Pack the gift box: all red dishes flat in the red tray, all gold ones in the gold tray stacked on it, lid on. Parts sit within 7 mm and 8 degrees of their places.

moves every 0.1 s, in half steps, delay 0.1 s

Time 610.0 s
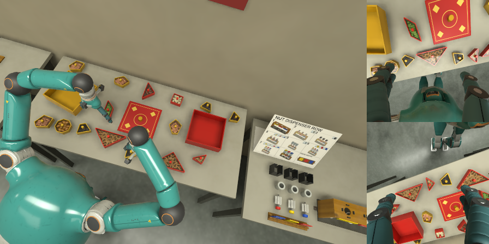C562 R488729321500600501414500550126t500425646i512574647m488574647e523702263 L433727370499600499586500450126t500575645i512426647m488426647e364694380

hold
R500502500 L500502500
Re501496498 Le497496501
Re502490494 Le497490503
Re503484492 Le495486503
R500502500e501480490 L500504500e495482503
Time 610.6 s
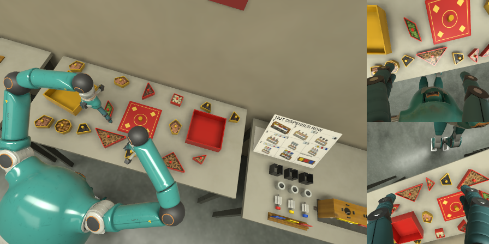C562 R488729321500600501414500550126t500425646i512574647m488574647e523700262 L433727370499600499587500450126t500575645i512426647m488426647e363693380

R500504500e501476490 Le493478502
Re502472488 Le493474502
Re502468488 Le493470502
Re501464485 Le493468502
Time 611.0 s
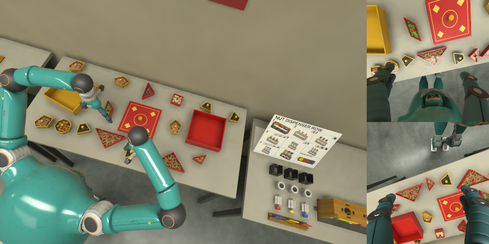C562 R488729322500600501414500550126t500425646i512574647m488574647e523696260 L433727370499600500587500450126t500575645i512426647m488426647e362689380

Re499462485 Le492466499
Re498462487 Le492466497
R501502498e496460486 Le493466496
Re496458488 Le496466494
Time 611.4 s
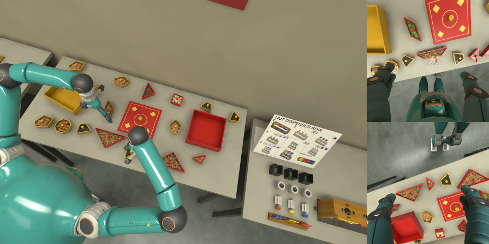C562 R488729322500600501414500550126t500425646i512574647m488574647e523686256 L433728370499600499587500450126t500575645i512426647m488426647e360680380

Re495460490 L500500500e496468494
R500500500e492464491 Le496472492
R500500500e492470491 Le496478492
R501498498e496478494 L500498500e498484493
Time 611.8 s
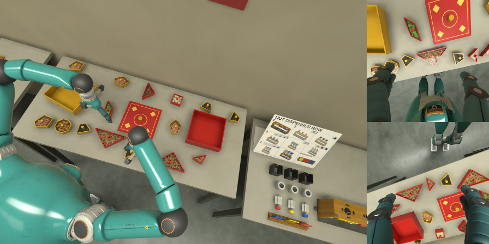C562 R488729322500600501414500550126t500425646i512574647m488574647e522680255 L433727370499600500587500450126t500575645i512426647m488426647e360674378

Re496484494 Le497486495
R500498500 L500498500
hold
hold
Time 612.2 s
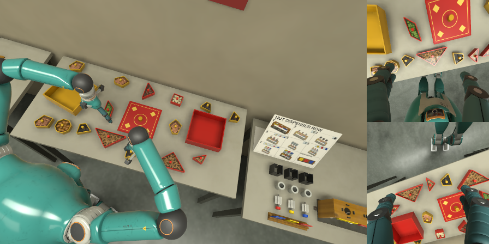C562 R489730321500600501414500550126t500425646i512574647m488574647e521676254 L433728370499600499587500450126t500575645i512426647m488426647e359672378

hold
hold
hold
B502497502
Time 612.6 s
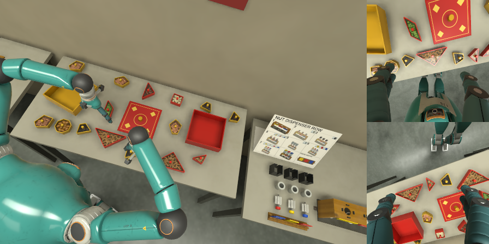C562 R489729322500600501414500550126t500425646i512574647m488574647e521676254 L433727370499600499587500450126t500575645i512426647m488426647e359672378

B505492506
B510485512
B515477518
B519472522
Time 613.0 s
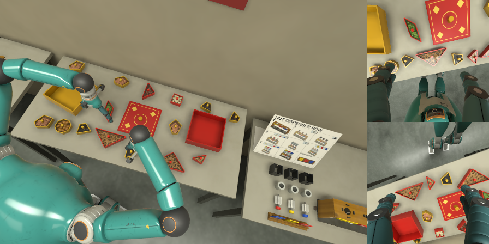C562 R492729324500600501412500548126t500425646i512574647m488574647e528676259 L435727371500600499588500452126t500575645i512426647m488426647e363672377

B522469524
B522468524
B522468525
B520471523
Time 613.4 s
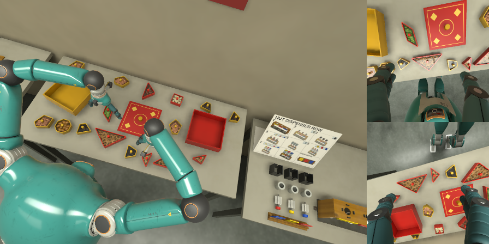C562 R503729332500600501410500543126t500425646i512574647m488574647e541676267 L443727375499600499591500458126t500575645i512426647m488426647e369672376

B517476519
B513481515
B508488510
hold
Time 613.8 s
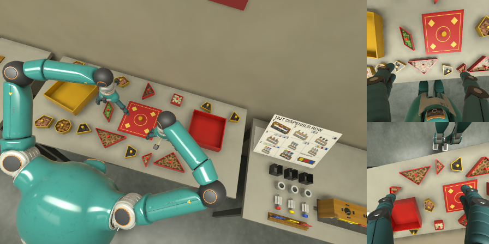C562 R513729339500600501407499537126t500425646i512574647m488574647e554676277 L451727379499600499593500463126t500575645i512426647m488426647e376672376

hold
hold
hold
hold
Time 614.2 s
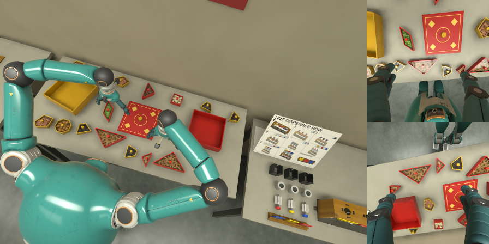C562 R513729340500600501407500537126t500425646i512574647m488574647e555676278 L450727379499600499593500464126t500575645i512426647m488426647e377672375

hold
hold
hold
R500500500t500508500i500492500m500492500 L498500499t500492500i500508500m500509500
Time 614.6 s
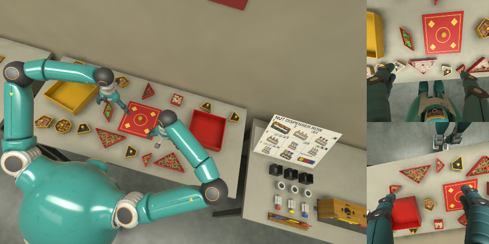C562 R513729340500600501407500537126t500425646i512574647m488574647e555676278 L451727379499600499593500464126t500575645i512426647m488426647e377672375

R503500499t500512500i500488500m500488500 Lt500488500i500512500m500512500
Rt500511500i500489500m500489500 L497500501t500489500i500511500m500511500
Rt500508499i500490499m500490499 L496500501t500491500i500511500m500511500
R500500500t500507500i500489500m500489500 L491500501t500493500i500511500m500511500
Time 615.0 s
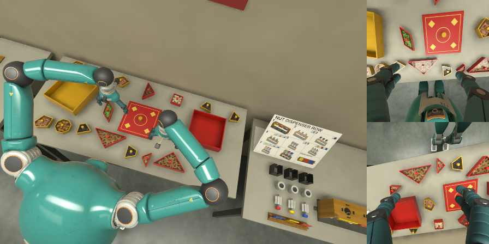C562 R513729340500600501407500537107t500437646i512561647m488561647e556676278 L450727379499600499593500464107t500563646i512438647m488439647e376672375

Rt500506500i500489500m500489500 L487500502t500494500i500511500m500511500
R503500499t500506500i500488500m500488500 L483500501t500494500i500511500m500511500
R505500497t500507500i500489500m500489500 L477500501t500494500i500511500m500511500
R506500496t500508500i500489500m500489500 L470500503t500493500i500511500m500511500
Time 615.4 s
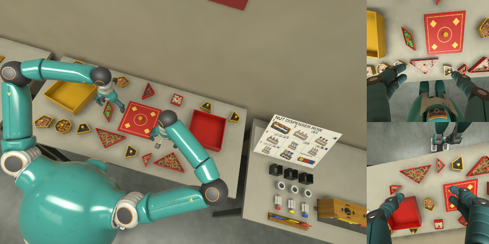C562 R514729340500600501407500537085t500445646i512547647m488547647e556677277 L447727380499600499593500464085t500555646i512452647m488452647e372672375

R506500496t500508500i500488500m500488500 L463500503t500492500i500511500m500511500
R508500494t500509500i500488500m500488500 L457500503t500491500i500512500m500512500
R510500495t500509500i500488500m500488500 L451498503t500491500i500512500m500512500
R511500493t500509500i500488500m500488500 L444498505t500491500i500512500m500512500
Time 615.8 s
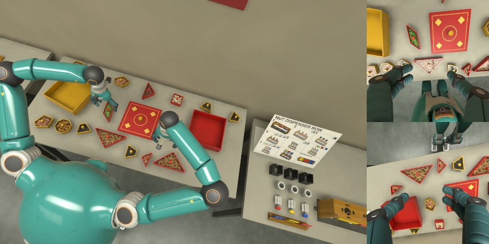C562 R515729339500600501407500537061t500455646i512533647m488533647e557677276 L439727380500600499593500464062t500545646i512466647m488466647e363673375

R511500493t500511500i500489500m500489500 L439500505t500490500i500511500m500511500
R511500493t500512500i500494500m500494500 L434500503t500489499i500506499m500506499e437504481
R513500492t500512500i500496500m500496500 L431500505t500488499i500505499m500504499
R513500492t500503499 L429498504t500488500m500502500
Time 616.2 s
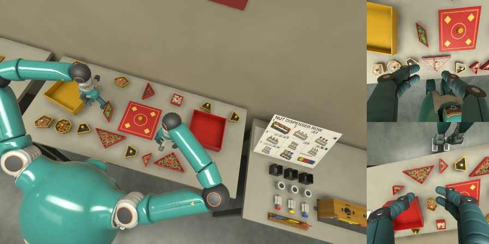C562 R518729337500600501407500537037t500469646i512522647m488522647e557678273 L425727381500600499593500464038t500533646i512477647m488477647e350675371

R513500492t500508498i500493498m500493498 L427500505t500494499i500507499m500507499
R513502492498500499500t500504500i500500499m500500499 L424500506t500498500i500501500m500501500
R513510492t500504500i500501500m500501500 L424500506502500501500t500495498i500502499m500503499
R515526492t500501500i500501500m500501500 L427504505t500486496i500508498m500508498
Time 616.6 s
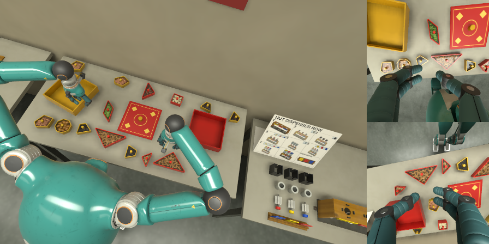C562 R521730335500600500407500537026t500476645i512519646m488519646e558680271 L409727383500600499593500464026t500525645i512481646m488481646e335680366

R514540490t500508497i500494498m500494498 L431512505t500499500i500500501m500501500
R511556491t500502500i500499500m500499500 L435526506t500503502i500496501m500496501
R513566494t500506498i500496499m500496499 L437542505
R511570493t500497502i500504502m500504502 L442558504
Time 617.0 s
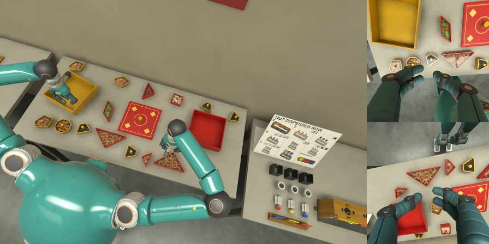C562 R523738334500600500407500537019t500480644i512517645m488517645e560683269 L396730384500600500593500464020t500520644i512483646m488483646e326684361

R509570492i500504501m500504501 L448566504
R508570494e505512497 L455570502
R508572494 L461570502
R506570496 L468570502
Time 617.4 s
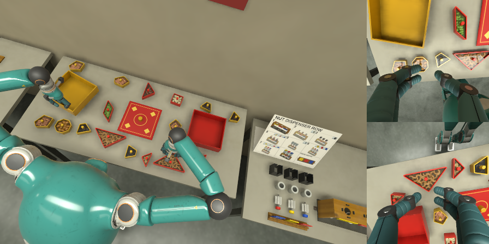C562 R526755332500600500407500537026t500478646i512521646m488521646e562688268 L384746384500600500593500464026t500522645i512479646m488480646e315691353

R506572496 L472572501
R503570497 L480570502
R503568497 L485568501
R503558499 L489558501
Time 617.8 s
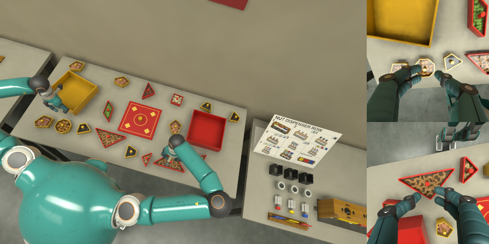C562 R527770332500600500407500537026t500478646i512521646m488521646e563692270 L378761385500600500593500464026t500522646i512479646m488480646e313695351

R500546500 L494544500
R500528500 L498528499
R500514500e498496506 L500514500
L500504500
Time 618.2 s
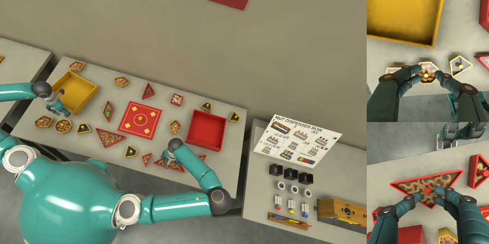C562 R527779332500600500407500537026t500478646i512521646m488521646e564694272 L377769385500600500593500464026t500522646i512479646m488480646e313696351

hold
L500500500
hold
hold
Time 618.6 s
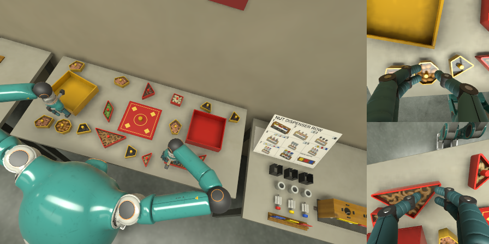C562 R527779332500600500407500537026t500478646i512521646m488521646e564693273 L377770385500600500593500464026t500522646i512479646m488480646e313696351

hold
R506494500
R514490503
R532492506
R549498510
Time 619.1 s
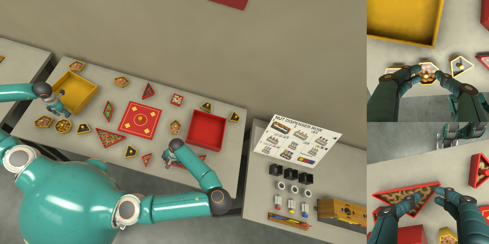C562 R528778332500600500407500537026t500478646i512521646m488521646e564693272 L377770385500600500593500464026t500522646i512479646m488480646e313696351

R559502511
R558504511
R540506507
R520508504
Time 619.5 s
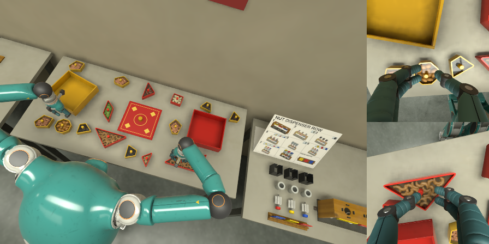C562 R540778334500600500407500537026t500478646i512521646m488521646e564694268 L377770385500600500593500464026t500522646i512479646m488480646e313696351

R508506503
R502504501498500499500
hold
hold
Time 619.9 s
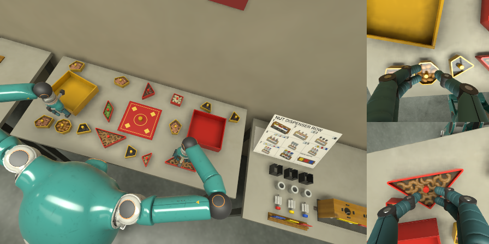C562 R542779335500600500407500537026t500478646i512521646m488521646e564694268 L377770385500600500593500464026t500522646i512479646m488480646e313696351

hold
R503504499502500501500t500506500i500495500m500495500
R506508500
R506518500t500506500
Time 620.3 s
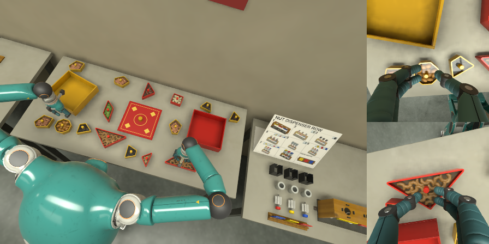C562 R543780334500600500407500537021t500480646i512519646m488519646e564695268 L377770385500600500593500464026t500522646i512479646m488480646e313696351

R506524500t500506500i500495500m500495500
R504522501t500506500i500495500m500495500
R500514500i500495500m500495500
R500506500t500501500i500499500m500498500
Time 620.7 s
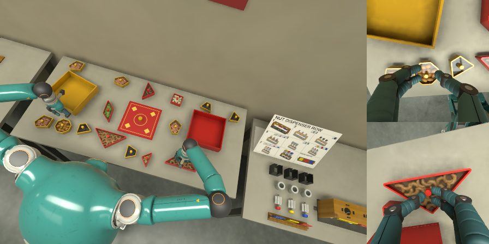C562 R544784335500600500407500537009t500487646i512514647m488513647e565696269 L377770385500600500593500464026t500522646i512479646m488480646e313696351

Rt500508496i500494498m500496498
R500502500t500515493i500489495m500491496
Rt500517491i500486494m500489495
Rt500515493
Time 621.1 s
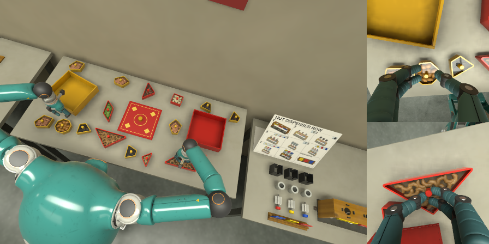C562 R544785335500600500407500537002t500491645i512514647m488506644e565696269 L377770385500600500593500464026t500522646i512479646m488480646e313696351

Ri500484493
R500496500t500513494i500484494
R501486503500502500500m500499500
R505464510500508500500t500512494
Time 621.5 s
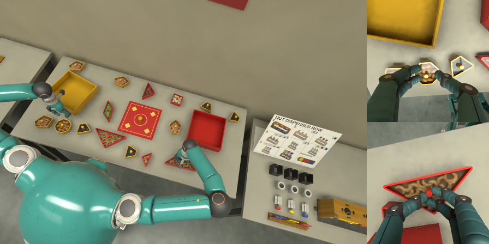C562 R544784335500600500407500537000t500492644i512514647m488502642e565696269 L377770385500600500593500464026t500522646i512479646m488480646e313696351

R508444520500516500500t500511495i500484494
R515434537500530500500t500509495i500486494m500500501e492476510
R521434551501544498500t500509496m500501500
R527452564501554498500t500508496m500501500
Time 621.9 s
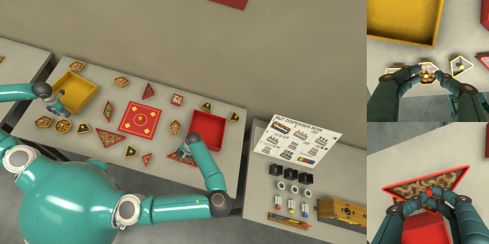C562 R547771342500600501417499556000t500492644i512515647m488503643e563692271 L377770385500600500593500464026t500522646i512479646m488480646e313696351

R530474569498560499500t500508497i500486495m500501500
R531488571498564499500
R532496574501564498500
R532500574501564498500e482502566
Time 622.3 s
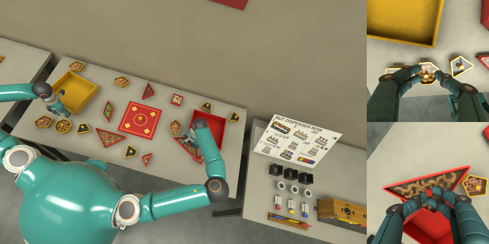C562 R554767357500600500451500587000t500491645i512514647m488503643e561691285 L377770385500600500593500464026t500522646i512479646m488480646e313696351

R532500574501564498500t500507497i500488496m500501501e477500568
R530498573501564498500t500506497i500489496e474504565
R531498571503564499500m500502501e475514568
R530500569503562499500t500505498i500490496e472516565
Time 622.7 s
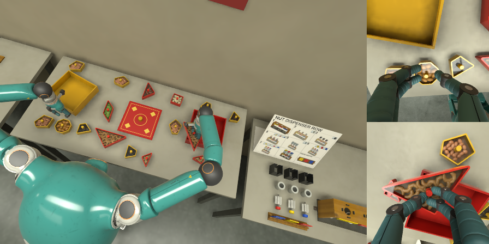C562 R560767373499600500498500600001t500491645i512515647m488504644e556693300 L377770385500600500593500464026t500522646i512479646m488480646e313696351

R529500564501556498500i500489496e467518567
R524498554501546498500t500504498i500489495m500501500e470520558
R517498537501534498500t500505498e476514541
R510502520500520500500
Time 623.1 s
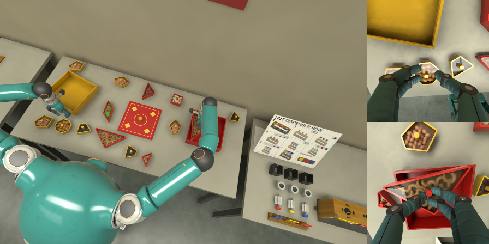C562 R565767384499600500530500595002t500490645i512514647m488506644e551696310 L377770385500600500593500464026t500522646i512479646m488480646e313696351

R507502511502510501500t500507497i500489496
Rt500508496m500499499
R502500501501500498500t500509496i500488495m500498499
R500498500m500498500
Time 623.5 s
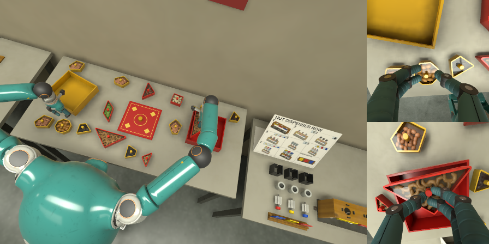C562 R566768386499600500536500593002t500491645i512514647m488505643e549698314 L377770385500600500593500464026t500522646i512479646m488480646e313696351

Rt500510496i500486495m500498500
hold
hold
Rt500507497i500488495m500501500
